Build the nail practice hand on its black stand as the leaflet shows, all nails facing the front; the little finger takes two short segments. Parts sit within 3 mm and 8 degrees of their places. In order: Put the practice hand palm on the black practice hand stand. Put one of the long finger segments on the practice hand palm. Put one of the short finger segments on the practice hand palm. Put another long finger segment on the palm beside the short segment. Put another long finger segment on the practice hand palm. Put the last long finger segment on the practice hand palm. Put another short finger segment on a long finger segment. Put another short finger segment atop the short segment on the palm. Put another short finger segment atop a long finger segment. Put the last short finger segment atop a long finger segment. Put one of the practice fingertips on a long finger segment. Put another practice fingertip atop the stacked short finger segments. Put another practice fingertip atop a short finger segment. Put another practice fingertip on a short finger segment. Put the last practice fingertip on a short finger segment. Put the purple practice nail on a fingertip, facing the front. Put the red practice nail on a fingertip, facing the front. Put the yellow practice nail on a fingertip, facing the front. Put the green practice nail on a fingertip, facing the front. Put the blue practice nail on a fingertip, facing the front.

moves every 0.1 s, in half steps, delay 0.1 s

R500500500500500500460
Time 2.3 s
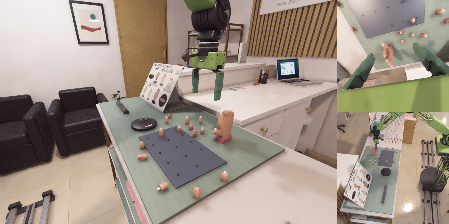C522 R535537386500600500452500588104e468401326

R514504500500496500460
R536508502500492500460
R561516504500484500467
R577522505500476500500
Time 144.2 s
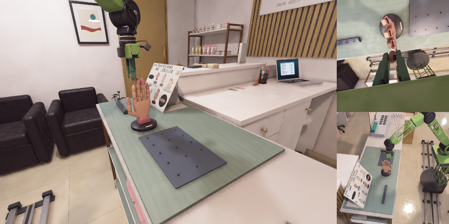C522 R462528420500600500558500419017e413404335

R500510500
R500510500
R500512500
R500512500
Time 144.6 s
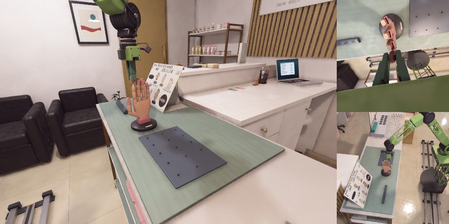C522 R462531420500600500558500418017e413405336

R500510500
R500510500
R500510500
R500512500
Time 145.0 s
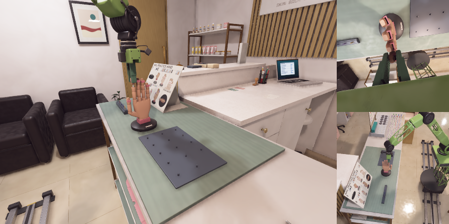C522 R462533420500600500558500418017e414406337

R500510500
R499510498
R499508498
R500506500
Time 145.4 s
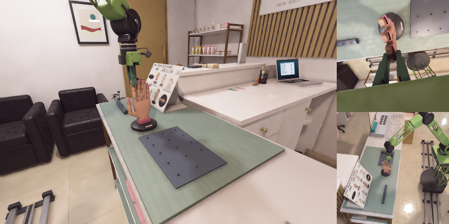C522 R462536420500600500558500418017e414407337

hold
hold
R500500500
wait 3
R500500500500500500516
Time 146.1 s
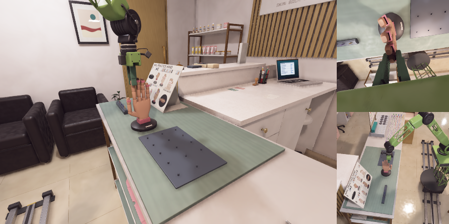C522 R462536420500600500558500418017e414407337

hold
hold
hold
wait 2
R501482502
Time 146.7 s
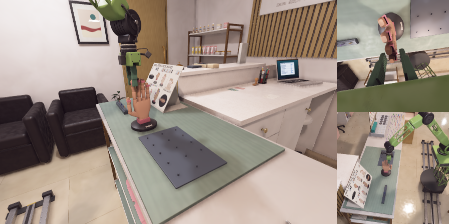C522 R462536420500600500558500418033e414407337

R505462504500498500500
R515444511500490500497
R530442523500484500497
R546470534500482500497
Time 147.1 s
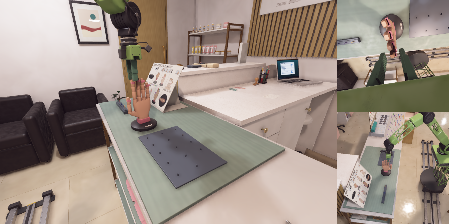C522 R464526422500600500562500421030e414405335

R554504538500482500500
R546528534498486501500
R532532524500490500500
R518526515
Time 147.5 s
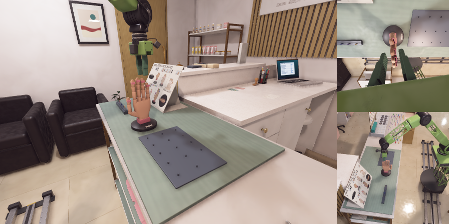C522 R474527429500600499570500429030e421413341

R509522506
R503514500500500500500
hold
hold
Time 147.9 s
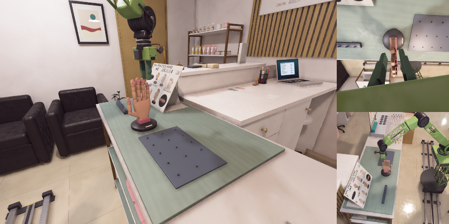C522 R476531430500600500571500430030e422415343

hold
R500512500500496500500
R500528500500492500500
R501538502500494500500
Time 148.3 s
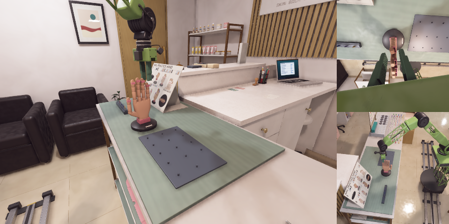C522 R476533430500600500573500432030e422415343

R500538500
R500530500
R500520500
R500510500
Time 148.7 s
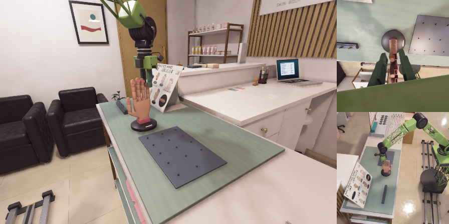C522 R476540430500600500574500433030e424418345

hold
hold
R500500500500500500470
hold
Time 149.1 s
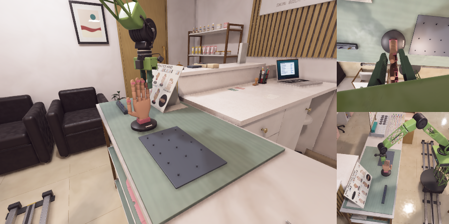C522 R476541430500600500574500433028e424419346

hold
hold
hold
hold
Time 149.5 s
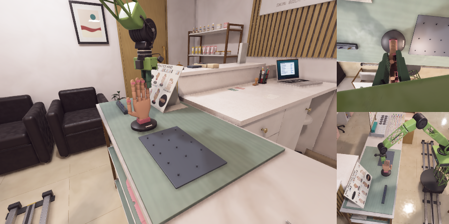C522 R476541430500600500574500433017e424419346

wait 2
R500500500500512500500
R500500500500524500500
R500500500500528500500
R500500500500526500500
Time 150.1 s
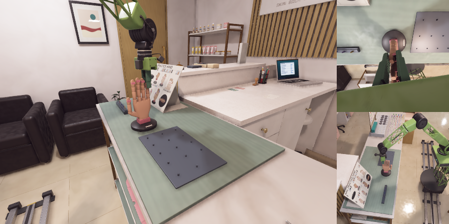C522 R476541430500600500564500423017e424419346

R500500500500516500500
hold
hold
R500500500500500500514
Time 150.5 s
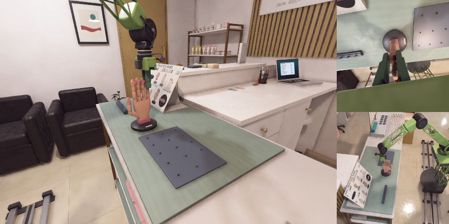C522 R476541430500600500558500419017e424419346

hold
hold
hold
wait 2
R500482500
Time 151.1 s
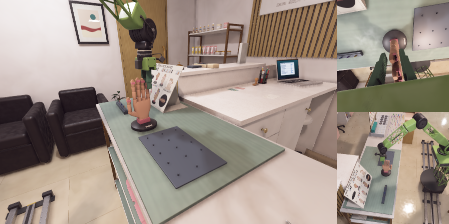C522 R476541430500600500558500419031e424419346

R500464500
R502448499
R502442499
R500442500
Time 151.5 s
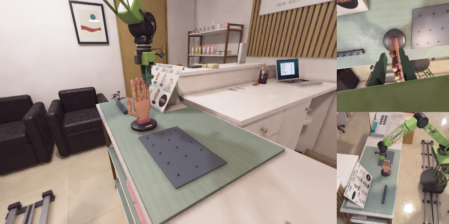C522 R476533430500600500558500419031e422415343

R498446501
R500460500
R500470500
R500484500
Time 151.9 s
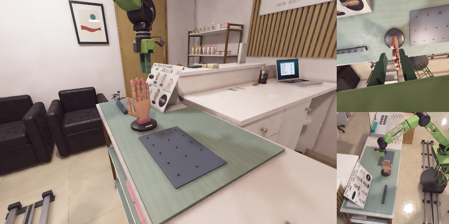C522 R476523430500600500558500419031e421412341

hold
hold
B500500501
B501501510
B501503526
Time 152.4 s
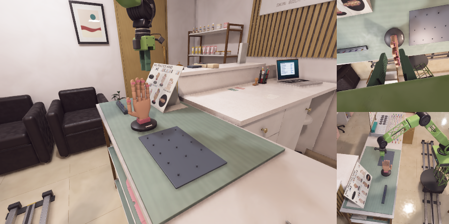C522 R476521430500600500559500419031e419412341

B501505544
B502507557
B502508562
B502507560
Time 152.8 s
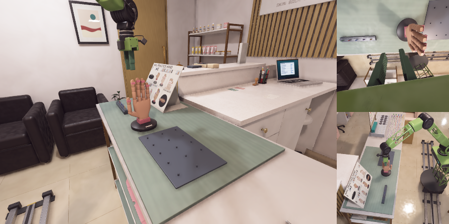C522 R445521449500600500569500428031e399412353

B502506552
B502504539
B501502521
hold
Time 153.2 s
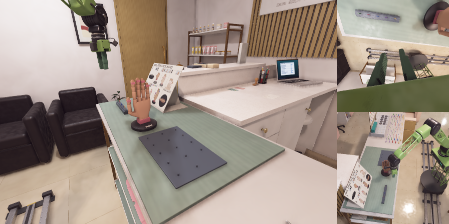C522 R414521462500600500578499438031e385412360

hold
hold
hold
hold
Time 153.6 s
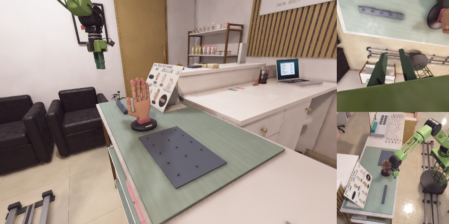C522 R412521463500600500579500438031e383412361

hold
R507520507500514500485
R516542516500532500500
R522560524500552500500
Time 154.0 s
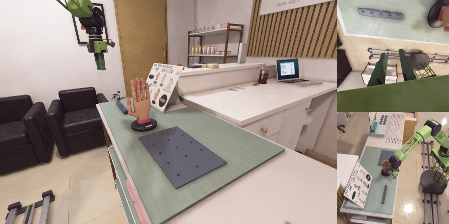C522 R413525464500600500571500430020e385414363

R522562524500566500500
R521562522500572500500
R522560521500574500500
R519556521502574499500
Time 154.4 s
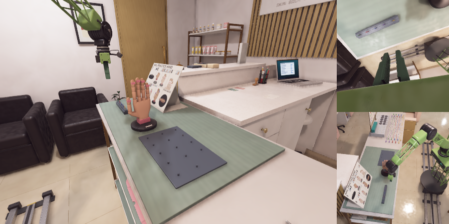C522 R418539469500600499527499404016e389423371

R519552521502574499500
R518552519500574500500
R521552519500574500500
R520554518500574500500
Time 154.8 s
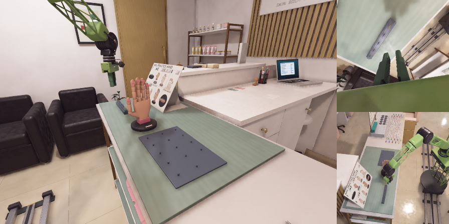C522 R422550473500600500471500404016e392432377

R519556521502574499500
R519560521500574497500
R519564521500572500500
R518564519500560500500
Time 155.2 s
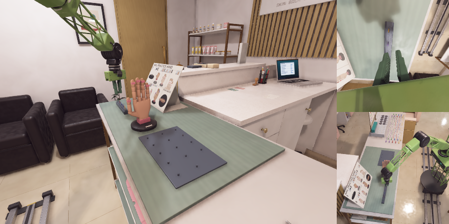C522 R426561477500600500430500429016e395439381

R515556514500544500500
R509542509500524500500
R505530504
R501514502502502499500
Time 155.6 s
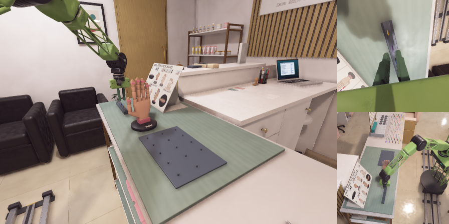C522 R429573480500600499413499451016e398449387

hold
hold
hold
R500514500
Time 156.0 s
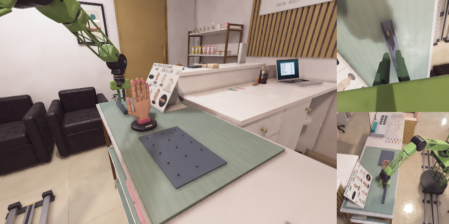C522 R429574480500600500413500451016e398449387

R499528498
R499532498
R499524498
R500514500
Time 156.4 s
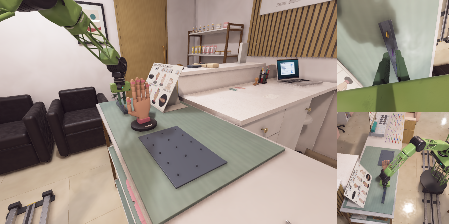C522 R429579480500600500413500451016e398452388

hold
hold
R500498500500500500484
hold
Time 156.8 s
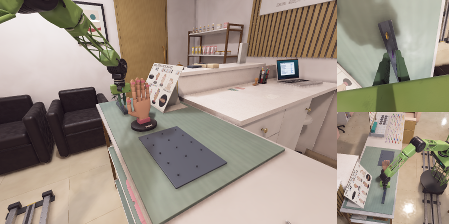C522 R429580480500600500413500451015e398452389

hold
hold
hold
hold
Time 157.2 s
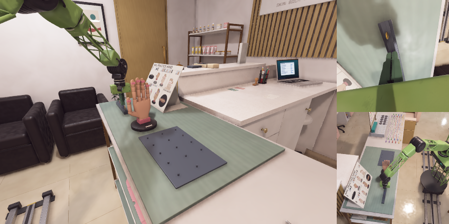C522 R429580480500600500413500451000e398452389

R500478500
R501456494500496500500
R503440469500482500500
R504440443500466500500
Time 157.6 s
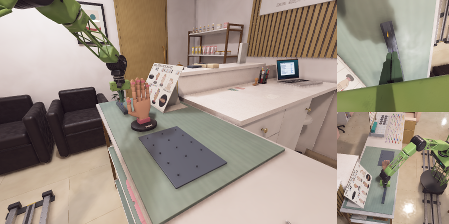C522 R429572477500600500416500446000e398446385

R506440422500454500500
R507448412498444501500
R510456410498438501500
R513458410498432501500
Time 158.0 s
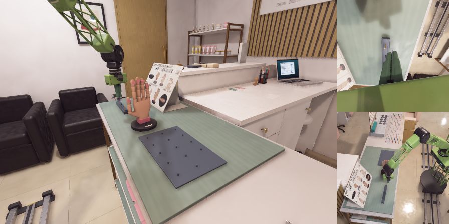C522 R430562462500600501439501421000e398432375

R518458411498430501500
R527458413497428500500
R535458417499428498500
R541458420500428500500
